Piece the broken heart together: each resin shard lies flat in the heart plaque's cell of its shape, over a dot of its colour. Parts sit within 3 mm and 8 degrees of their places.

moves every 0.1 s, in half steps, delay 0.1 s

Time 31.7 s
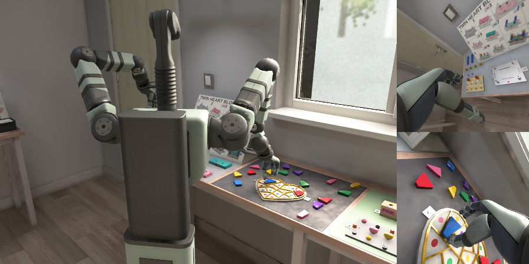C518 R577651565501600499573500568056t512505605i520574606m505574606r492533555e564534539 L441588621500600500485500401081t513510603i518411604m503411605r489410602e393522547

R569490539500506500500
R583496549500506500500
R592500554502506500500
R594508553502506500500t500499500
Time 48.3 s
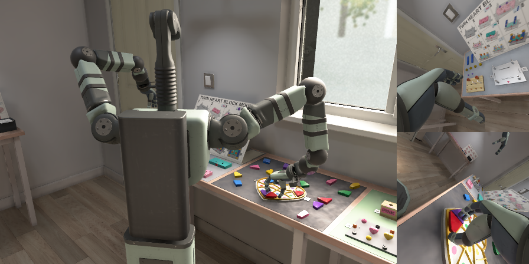C518 R574657532488598512430483569041t513511604i520565605m506565605r491536548e593548508 L442588621500600500485500401081t513510603i518411604m503411605r489410602e393522547

R498484498t500502500m500501500r500499503
R498492500t500503500r500499504
Rt500504500i500501500r500499505
Rr501499505
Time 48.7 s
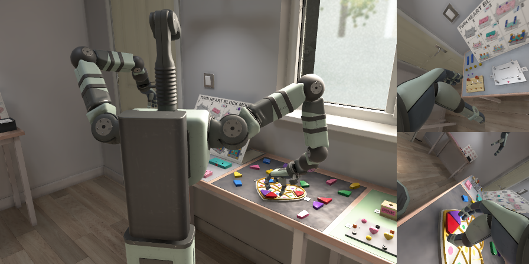C518 R574654532488598512430483569042t513511604i520565605m506566605r491535551e592546508 L442588621500600500485500401081t513510603i518411604m503411605r489410602e393522547

hold
hold
R495498497r500500501
hold
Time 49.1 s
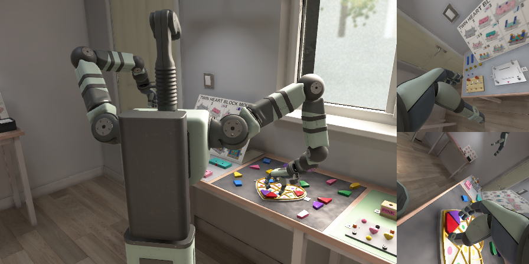C518 R574654532487598512430482569041t513512604i520566605m506566605r492534555e592546508 L442588621500600500485500401081t513510603i518411604m503411605r489410602e393522547

R496500499
hold
hold
R508482485500504498500i500501500m500501500
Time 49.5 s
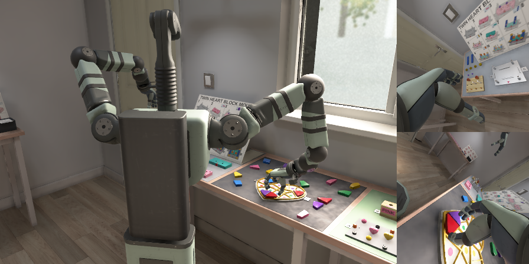C518 R574654532487598512430482569041t513512604i520566605m506566605r492534555e592546508 L442588621500600500485500401081t513510603i518411604m503411605r489410602e393522547

R517470469497506496500t500496500i500504500m500504500
R530478448493510495500t500495500i500506500m500506500
R540494433491514493500t500495500
R549506419490516491500
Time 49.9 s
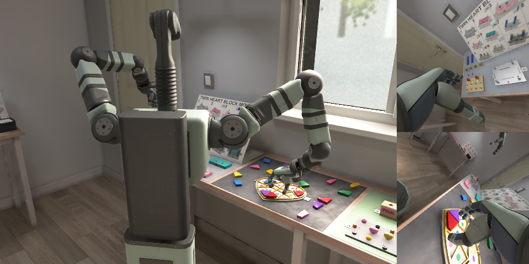C518 R579650524491599509434487574048t513509604i520570605m506570605r492534555e591542506 L442588621500600500485500401081t513510603i518411604m503411605r489410602e393522547

R554512412488518490500
R549518419489518492500
R541522430489514494500e516528489
R530522448491510495500e515530493
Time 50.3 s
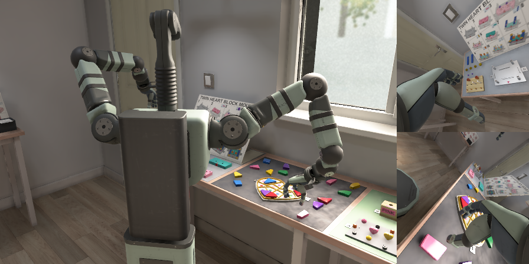C518 R590653506498600502443497582051t513507604i520572605m506572605r492534555e594547502 L442587621500600500485500401081t513510603i518411604m503411605r489410602e393522547

R519520466495506495500
R509512482497504496500
R501502494
hold
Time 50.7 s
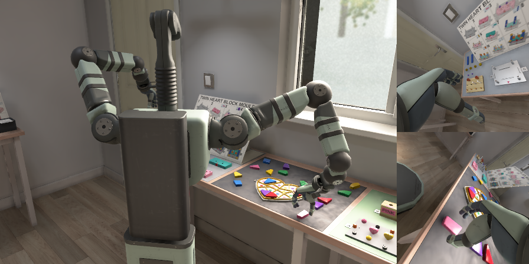C518 R594657500500600499447501585052t513507604i520572605m506572605r492534555e595550500 L442588621500600500485500401081t513510603i518411604m503411605r489410602e393522547

hold
R498510500t500503500i500498500m500498500
R498520500t500506500i500495500m500495500
R498522498t500510500i500491500m500491500
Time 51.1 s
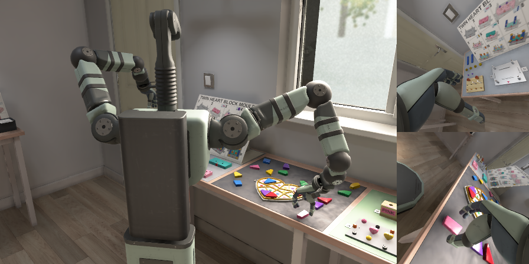C518 R594657500501600498447502585051t513508604i520572605m506572605r492534555e596551500 L442588621500600500485500401081t513510603i518411604m503411605r489410602e393522547

R498516498t500511500i500489500m500489500
R498508498t500511500i500488500m500488500
Rt500510500i500489500m500488500
Rt500510500i500489500m500489500
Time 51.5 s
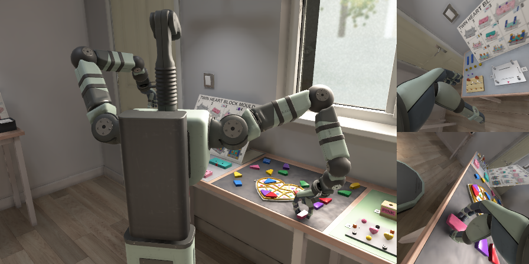C518 R594661500500600499447501585025t513520605i520558605m506559606r492534555e597553499 L442587621500600500485500401081t513510603i518411604m503411605r489410602e393522547

Rt500508500i500495500m500494500
Rt500500499i500499500m499497499
R500496498t500505498i499498499m499496498r500500499
R500482498t501508497i499497498m499495497r500500497
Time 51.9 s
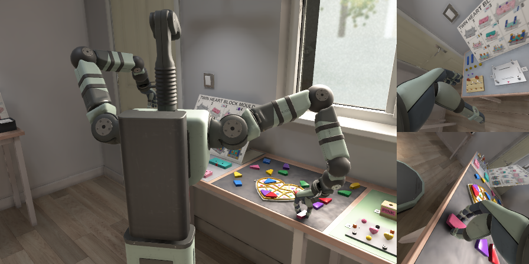C518 R594661500500600498447502585019t513522605i520553606m506554606r492534555e597553499 L442588621500600500485500401081t513510603i518411604m503411605r489410602e393522547

R498466502500498500500i499497499m500496498
R492458513500488500500t501509498i500497499m500495498
R486458529500476500500t500508498r500500498
R483464547500458500500i500496499r500500498
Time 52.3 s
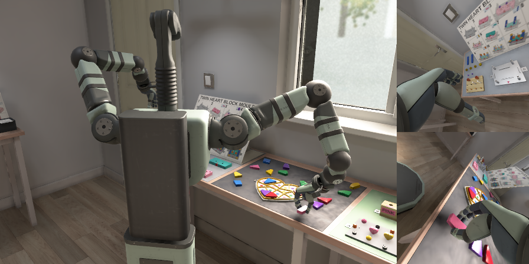C518 R594655502500600498444501583018t513522604i520553605m505554606r492534552e595549502 L442587621500600500485500401081t513510603i518411604m503411605r489410602e393522547

R479470566502444500500
R473482581502432500500r500500498
R470492590500424500500
R469496594500422500500
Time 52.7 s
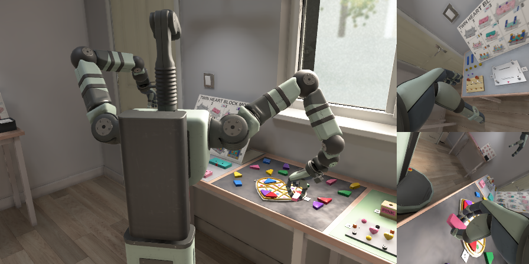C518 R589650518501600499413501549018t513522604i520553605m505554606r492534550e586542521 L442588621500600500485500401081t513510603i518411604m503411605r489410602e393522547

R469496594500422500500r500501499
R469500594500422500500
R471504592500422500500
R473510583500430500500
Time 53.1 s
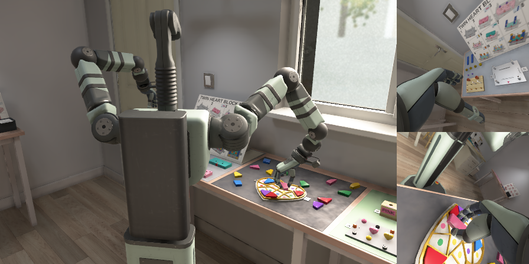C518 R582650539500600499400500492018t513522604i520553605m505554606r492535549e574545540 L442588621500600500485500401081t513510603i518411604m503411605r489410602e393522547

R477516571500442500500
R484520549502458500500
R489518532502472500500
R494510515502486500500
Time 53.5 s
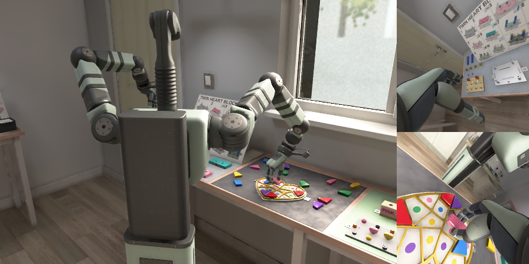C518 R578654551500600499410500457018t513522604i520553605m505554606r492535549e567550548 L442588621500600500485500401081t513510603i518411604m503411605r489410602e393522546

hold
hold
hold
hold
hold
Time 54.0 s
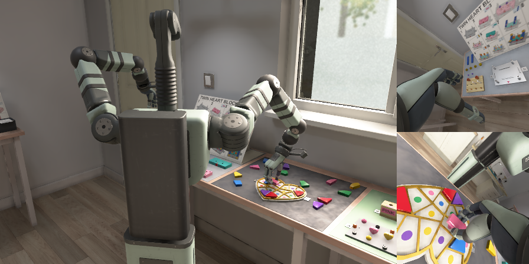C518 R577655554500600500413500451018t513522604i520553605m505554606r492535549e566551550 L442588621500600500485500401081t513510603i518411604m503411605r489410602e393522546

hold
R500498498
hold
Rt499508498r500501499
hold
R500500498500498500500
R499504496500494500500
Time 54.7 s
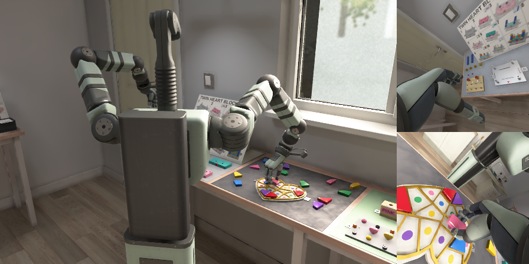C518 R578655554500600500413500451018t512522604i520553605m505554606r492536548e566551550 L442588621500600500485500401081t513510603i518411604m503411605r489410602e393522546

R497508496500488502500
R497510496
R498510498
R500510498
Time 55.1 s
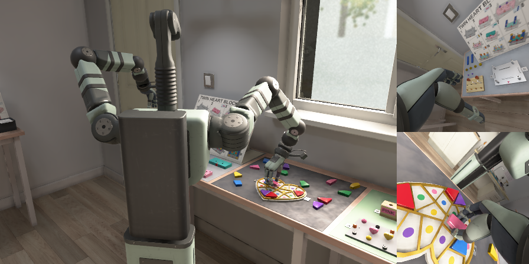C518 R578657553499600500416499446018t512522604i520553605m505554606r492536548e566553551 L442588621500600500485500401081t513510603i518411604m503411605r489410602e393522546

R500506498
R500502498
R498500498
hold
hold
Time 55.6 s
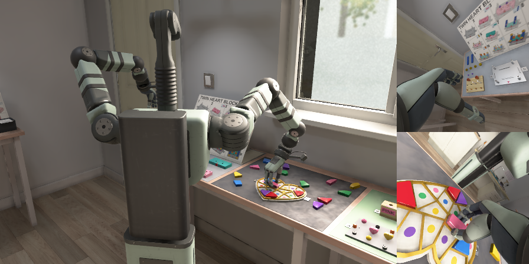C518 R577658553499600500416499446018t512522604i520553605m505554606r492536548e566555551 L442588621500600500485500401081t513510603i518411604m503411605r489410602e393522546

Rt500506499i499497499m500496499
Rt500502500i500499500m500499500
Rt500499500i500501500m500501500
hold
Ri500501500m500501500
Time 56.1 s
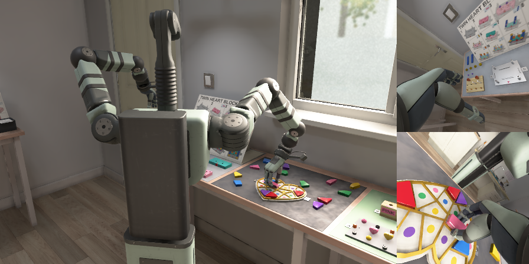C518 R577658553499600500416499446020t512521605i520553605m505555606r492536548e566555551 L442588621500600500485500401081t513510603i518411604m503411605r489410602e393522546

Rt500499500i500502500m500501500
Rt500497500i500503500m500504500
Rt500495500i500504500m500505500
Rt500497500
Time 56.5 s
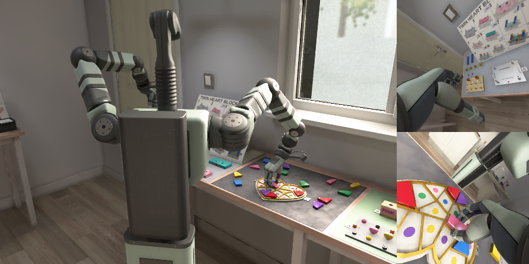C518 R577658553499600500416499446023t512520605i520555605m505556606r492536548e566555551 L442588621500600500485500401081t513510603i518411604m503411605r489410602e393522546

Rt500499500m500502500
R500496498t500501500
R500482498
R498470498i500502500m500501500r500499502
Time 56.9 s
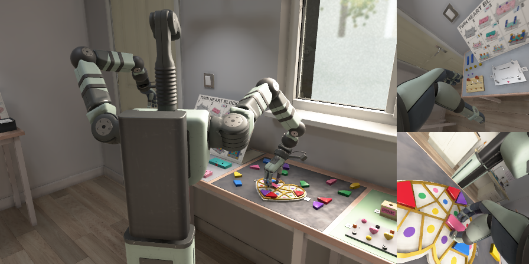C518 R578658553499600500416499446029t512517605i520558605m505560606r492536548e566554551 L442588621500600500485500401081t513510603i518411604m503411605r489410602e393522546

R498476498r500499504
Rr500499505
Rr500499505
Rt501501500r500499504
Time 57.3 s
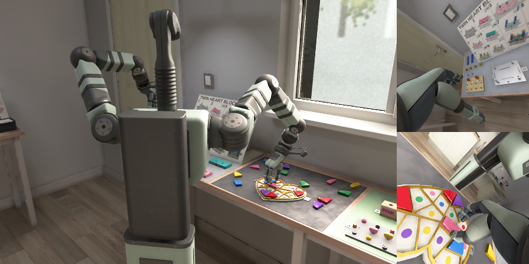C518 R577654553499600500416499446030t512518605i520560605m505561606r492535552e565551551 L442588621500600500485500401081t513510603i518411604m503411605r489410602e393522546

hold
hold
R506482509502506500500t500497500i500504500m500503499
R514468524502512500500t500493500i500507500m500506499
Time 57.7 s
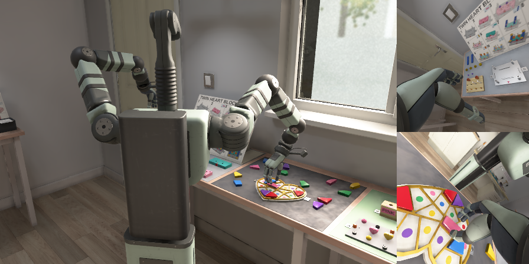C518 R578654553499600500416499446029t513518605i520560605m505561606r492534555e565551551 L442588621500600500485500401081t513510603i518411604m503411605r489410602e393522547

R523474543500522500500t500490500i500510500m500509500
R532490558498530500500t500489500i500511500m500511500
R540498572500536500500t500488500i500511500m500512500
R544502580500538498500t500489500i500510500m500510500
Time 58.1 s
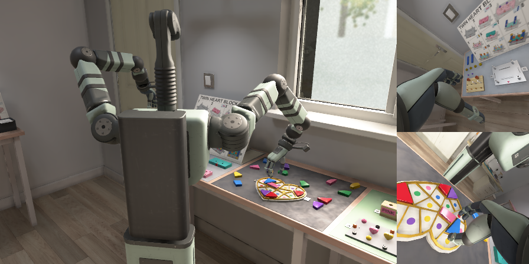C518 R583650564499600500407499463050t513508605i520571605m506571605r492534555e577554542 L441588621500600500485500401081t513510603i518411604m503411605r489410602e393522546

R544510582500540498500
R542518582500540500500
R539520575502538500500
R534520561502532498500
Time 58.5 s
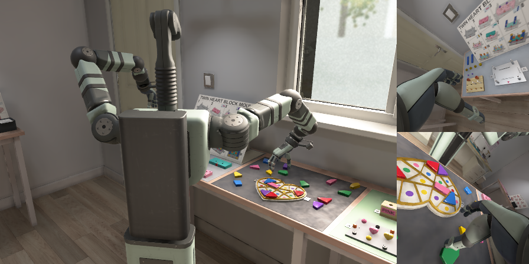C518 R593653582499600499400499492067t513499605i520579605m506579605r492534555e586571537 L442588621500600500485500401081t513510603i518411604m503411605r489410602e393522546

R524520545500522498500
R513518528500514500500
R504510513502508500500
hold
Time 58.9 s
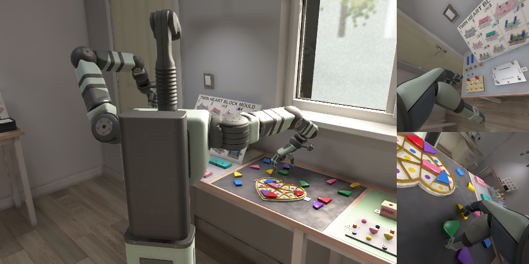C518 R598657591499600499400499507067t513499605i520579605m506579605r492534555e586582538 L442588621500600500485500401081t513510603i518411604m503411605r489410602e393522546

R496498499
hold
hold
hold
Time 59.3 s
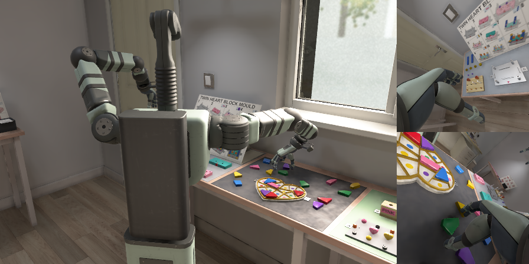C518 R598657591500600499400500508067t513499605i520579605m506579605r492534555e586582538 L442587621500600500485500401081t513510603i518411604m503411605r489410602e393522546

hold
R493498497
hold
R496496499
hold
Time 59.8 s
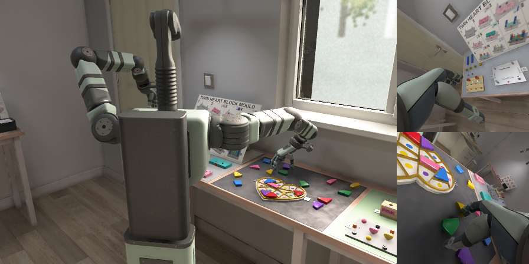C518 R598658591500600499400500508067t513499605i520579605m506579605r492534555e586581538 L442588621500600500485500401081t513510603i518411604m503411605r489410602e393522546

hold
R498508498t500503500i499497500m500497500
R497520496t500506500i499493500m500493500
R497522496t500510500i500490500m500490500
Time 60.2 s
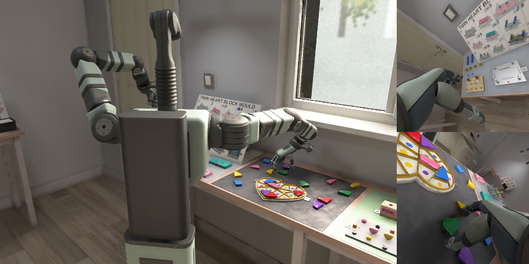C518 R598660591500600499400500508062t513501605i520576605m506576605r492534555e586583539 L442588621500600500485500401081t513510603i518411604m503411605r489410602e393522546

R498516498t500511500i500489500m500489500
R498508498t500511500i500489500m500489500
Rt500510500i500489500m500488500
Rt500510500i500495500m500495500
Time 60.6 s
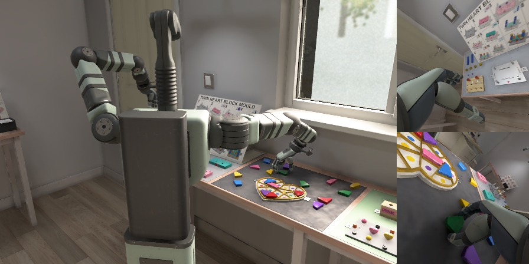C518 R598662592500600499400500508038t513513605i520563606m506563606r492534555e585586539 L442588621500600500485500401081t513510603i518411604m503411605r489410602e393522546

Rt500498500i500499500m500497500
Rt500502499i500498499m500499499
R497494496t501505499i499496499m500497499r500500498
R497480496t501507499
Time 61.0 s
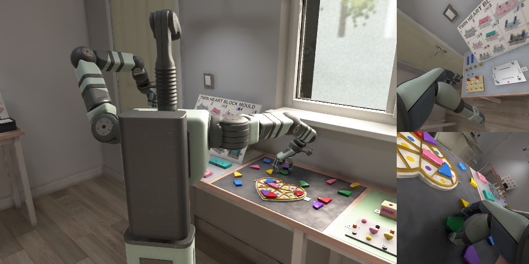C518 R598662591500600499400500508036t513512605i520562605m505562605r492534555e585586539 L442588621500600500485500401081t513510603i518411604m503411605r489410602e393522546

R495464495t501508499i499496500m500496499r500500497
R489456484500506500500
R481458469500514500500t500508499r500500498
R471460448500522500500r500500498
